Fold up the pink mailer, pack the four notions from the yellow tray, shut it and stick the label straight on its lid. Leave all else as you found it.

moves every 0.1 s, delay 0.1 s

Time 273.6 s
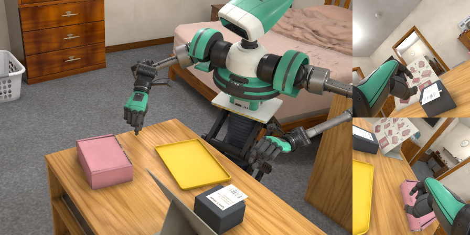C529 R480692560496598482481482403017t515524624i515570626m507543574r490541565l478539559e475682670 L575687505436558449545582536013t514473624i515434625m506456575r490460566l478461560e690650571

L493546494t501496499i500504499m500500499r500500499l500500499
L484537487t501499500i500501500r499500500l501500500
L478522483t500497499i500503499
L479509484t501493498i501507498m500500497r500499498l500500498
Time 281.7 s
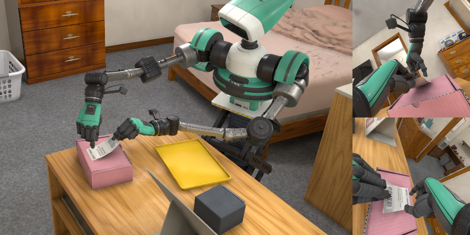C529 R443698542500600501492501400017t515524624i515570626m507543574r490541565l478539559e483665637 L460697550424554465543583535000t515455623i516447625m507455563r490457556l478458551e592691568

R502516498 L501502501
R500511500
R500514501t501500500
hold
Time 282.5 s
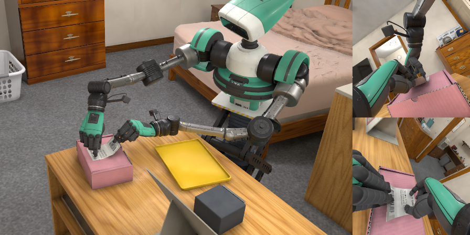C529 R445703540500600500493500400017t514524624i515569625m507543574r490541565l478539559e484668636 L460700550426557465546581537000t515455623i516447625m507455563r490457556l478458551e592691568

L499498499t502493497i502508497
L498497498t500501500i500499500
L498496499i499499500
Ri499500500 L498496499
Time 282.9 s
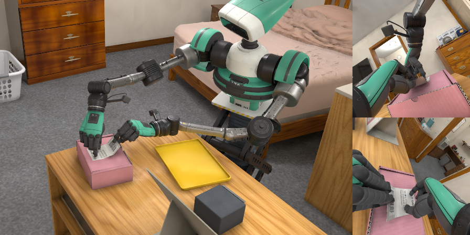C529 R445703540500600500493500400017t514524624i515569625m507543574r490541565l478539559e484668636 L460699550426557465546581537000t516457624i517446625m507455563r490457556l478458551e592691568

Rt504500501 Lt500499499i499499500
L499498498t500499499i499497500
L499498498t500507499i499491500m500500502r500501502l500501501
L498497498t501502499i500497500m500499504e500495497
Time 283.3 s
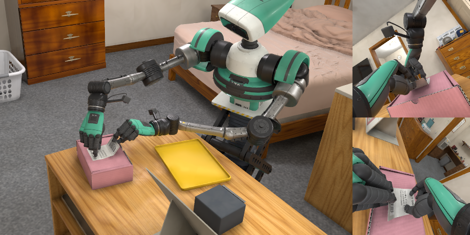C529 R445703540500600500493500400017t514524624i515569625m507543574r490541565l478539559e484668636 L460699550426557465546581536000t515462625i516445625m507455563r490457556l478458551e592691568

Lt500507499i499493500m500500504r500502506l501502505
Rt505500500 L498498498t501503499i499497500m500501504r500501504l501501503
Lt501509498i499491500m499500504l501501506
L498498499t502504499i500496500m499500502r500500502
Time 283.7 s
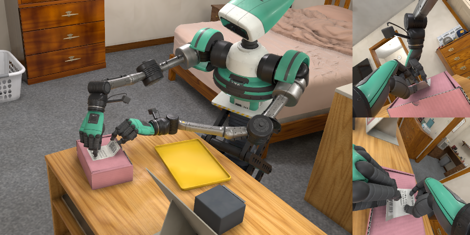C529 R445704540499600500493500400017t514524625i515569625m507543574r490541565l478539559e484668636 L459698550426557465546581536011t514472624i515437625m507455568r490459561l478460555e591690567

Rt505501500i500501500 L499498499t502507499i500492500m500500502l500501504
L499498499t502504499i500495500m500500502r500500502l500500502
L499499499t502507499i500494500m500500502r500500502
L498499499t502504500m500500502r500500502
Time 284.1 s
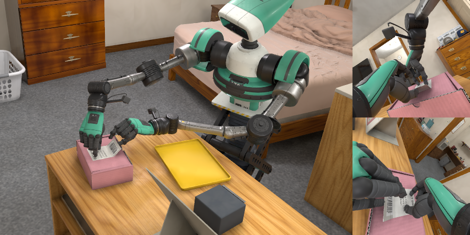C529 R445704540499600499493499400018t514523624i515569625m507543574r490541565l478539559e484668637 L459697549426557465545581536024t515481623i515429625m506455571r490459563l478461559e591689567

Rt505502500 Lr500500502
Rt504502500 Lt502499501
Rt502506499i501496499m500500499r500500499l500500499 L499501500t502498501m500501502
Rt501508499i501494499m500500497r500500497l501500497 Lt502497501
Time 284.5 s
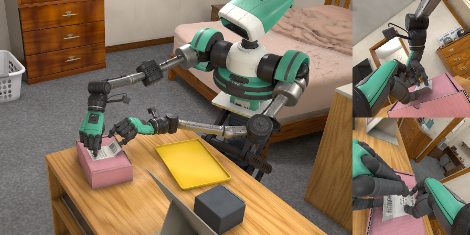C529 R445704540499600499493499400018t514524624i515569625m507543574r490541565l478539559e484668637 L459696549426557465545581536030t515485623i515426625m506455573r490459565l478461560e591689567

Lt502497500
Rm500500497r499500497 Lt502497500
Rm500500497r499500497l500500498 Lt502497500
Rt501505499i499500500m500500497l500500498 L501501500
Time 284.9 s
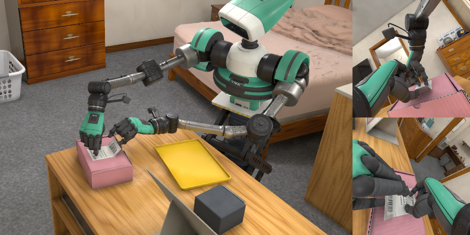C529 R445704540500600500493500400013t514525624i516564624m507543571r490541562l479539556e484668637 L459696549426557465546581536027t515483624i515426625m506456574r490459566l478461560e591689567

Rt501503500i499501501m500500497r500501498l500501498 L503502501t500499500
Rt501502500i499502501m500501499r500501500 L504502501t499500500
Rm500501501l500500501 L504502501
Rt502501500i500504501r500500502 L504501501
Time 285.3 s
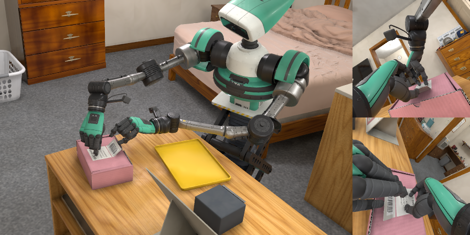C529 R445704540500600500493500400014t514525624i515564624m507543568r490541560l479540554e484668637 L460696550426557465545581536025t516481624i515426625m506456574r490459566l478461560e592690567

Rm499500503r500499502l501499502 L504502500
Rr500499502l501500502 L504502501
Rm500500502r500500502 L504502501
Rt501500500m500500502r500500502l500500502 L503501501
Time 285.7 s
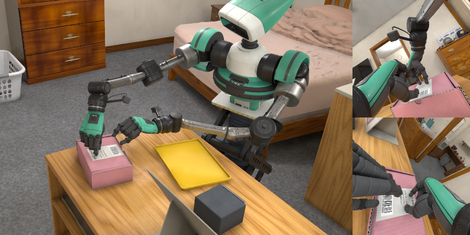C529 R445704540500600499493499400014t514525624i516564624m506544570r490540562l479539556e484668637 L463696551426557465545581536025t516481624i515426625m506456574r490459566l478461560e594691566

Ri499505501 L502501500
Rr500500501 L500502499
Rm500500501
hold
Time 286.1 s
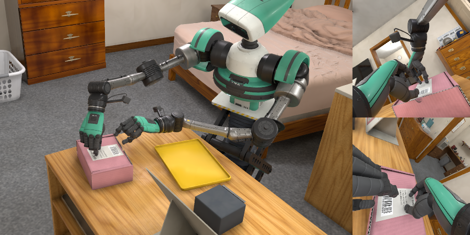C529 R445704540500600499493499400014t514525624i516564624m506544572r490540564l479539558e484669637 L464696552426557465545581536025t516481624i515426625m506456574r490459566l478461560e596691565

hold
Rr500500501
L498502498
L497503497
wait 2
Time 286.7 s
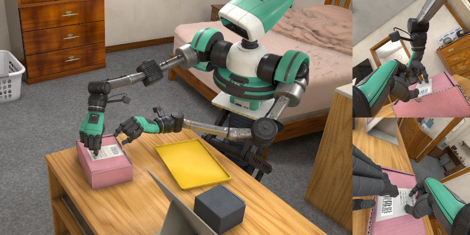C529 R445704540500600499493499400014t514525624i516564624m506543573r490541565l479539558e484669637 L464697551426557465545581536025t516481624i515426625m506456574r490459566l478461560e595691566

hold
R501500501 L516498502
R504489503 L533495503e532504484
R514485507e489504517 L542490495e540500479
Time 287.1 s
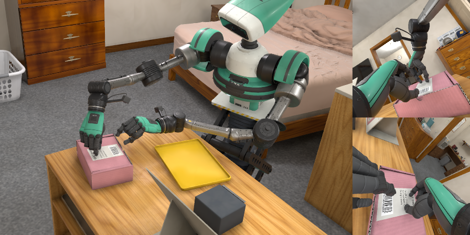C529 R446704540500600500493500400015t515525624i515566625m506544573r490541565l479539558e484669637 L468696552426557465546581537025t516481624i515426625m506456574r490459566l478461560e597692565

R525487512i500502500m500500502r500500501l500500501 L542485485t500503500i500496500e540494480
R527501515 L536483476t500509500i500491500e536491482
R516505509m500500501 L521488481t500509500i500491500
hold
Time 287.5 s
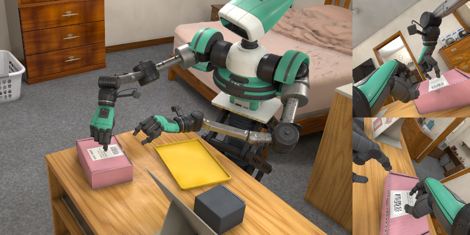C529 R455701545499600500492500400017t515525624i515569625m506544575r490541566l478539559e480672645 L483691545426557465545581537033t515486624i515420625m506456574r490459566l478461560e613691556

hold
R500500500
hold
L501499500
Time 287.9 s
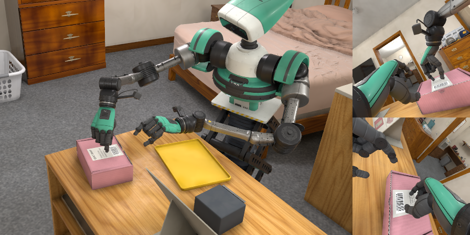C529 R455701545500600500492500400017t515525624i515569625m506544574r490541566l478539559e480673646 L483690544426557466546581537039t515490624i515416625m506456574r490459566l478461560e615690555

R501502501 L506495493
R503507502 L514490483
R505509503 L520486476
R506509503 L521484475
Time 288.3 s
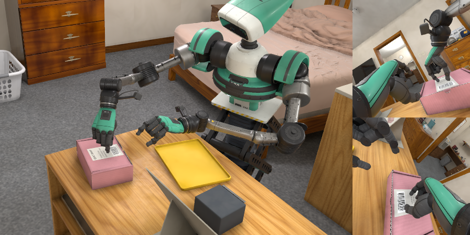C529 R455703545500600500492500400017t515525624i515569625m506544574r490541566l478539559e479674647 L487688539426557465546581537039t515490624i515416625m506456574r490459566l478461560e617689554

R504509502 L522482472e522483489
R502509501 L522481467e523481489
R501510501 L517487473e517486492
Ri500500501 L508495486
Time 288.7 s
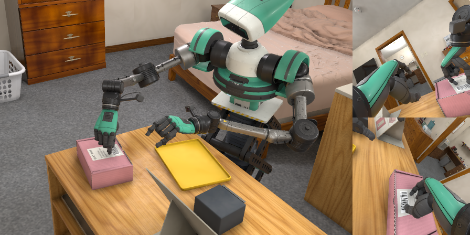C529 R457704546499600499492499400017t515525624i515569625m506544574r490541566l478539559e479676648 L495680527426557465545581537039t515490624i515416625m506456574r490459566l478461560e626682549

Rt500499501
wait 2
R500510501
hold
L499501500
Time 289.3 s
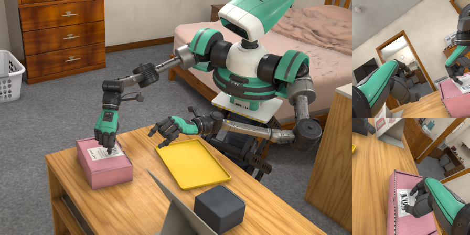C529 R457704546499600498492498400016t515525625i515569625m506543574r490541566l478539559e479676649 L496680526426557465546581537039t515490624i515416625m506456574r490459566l478461560e628681548

Rt501498500
L499500500
hold
Ri501501501
R500506501
R500494501
R500480503t500496500i501505500
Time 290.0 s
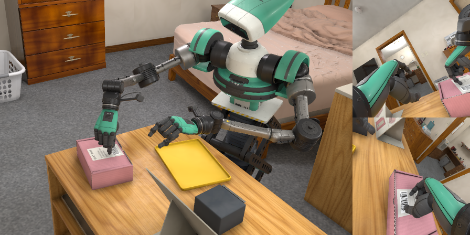C529 R457704546499600498492498400018t515524624i515569626m506543574r490541566l478539559e479676649 L496680526426557465546581537039t515490624i515416625m506456574r490459566l478461560e628681548

R499466510500501500500t499492500i500510500
R498461521500503500500t499487500i499514499
R497464531500504500500t500489500
R496469536501503500500
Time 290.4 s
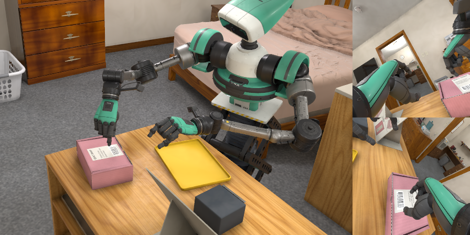C529 R456693550500600499490499400031t515516625i515579626m506544574r490541566l478539559e477673651 L496680525426557466546581537039t515490624i515416625m506456574r490459566l478461560e628681548

R496474540501503499500
R497475541
R497475542501502499500
R497477537501502500500e492491529
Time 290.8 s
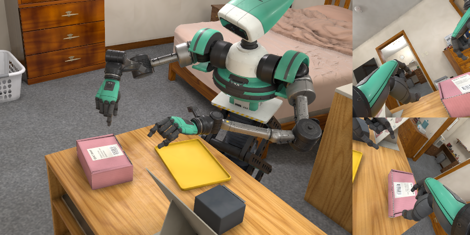C529 R455682565500600499486499401040t515509624i515585625m506544574r490541566l478539559e472671663 L496680526426557466546581537039t515490624i515416625m506456574r490459566l478461560e628681548

R498486523
hold
hold
hold
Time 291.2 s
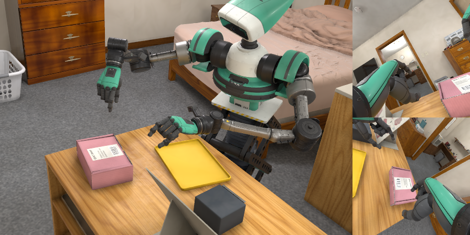C529 R455676576499600500484500401040t515509624i515585625m506544574r490541566l478539559e471669671 L496680526426557465546581537039t515490624i515416625m506456574r490459566l478461560e628681548

hold
hold
hold
hold
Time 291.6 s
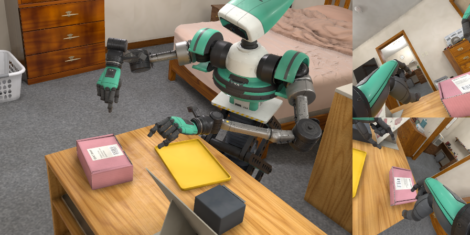C529 R455676575499600500484500401040t515509624i515585625m506544574r490541566l478539559e471669671 L496680526426557465546581537039t515490624i515416625m506456574r490459566l478461560e628681548

hold
hold
R500500501
hold
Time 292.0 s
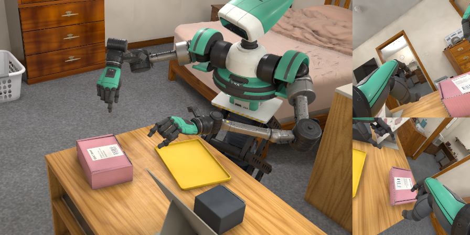C529 R455676575500600500484500401040t515509624i515585625m506544574r490541566l478539559e471669671 L496680526426557465546581537039t515490624i515416625m506456574r490459566l478461560e628681548

hold
R500500500
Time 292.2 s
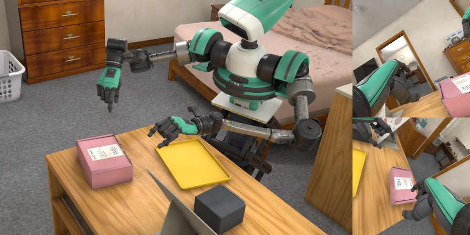C529 R455676576499600500484500401040t515509624i515585625m506544574r490541566l478539559e471669671 L496680526426557465546581537039t515490624i515416625m506456574r490459566l478461560e628681548

done
